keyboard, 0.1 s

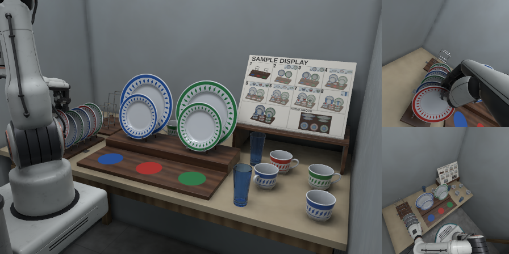R -530 422 1274, 9 97 21, 45 -22 87, 0, tips 21 58 175, 33 75 178, 9 76 177, -14 59 80, -31 58 73. Base. Camera 1367, 0 35 94, 100 -1 0

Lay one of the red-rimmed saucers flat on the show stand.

> d11 r4 s7 k2 e2 j2
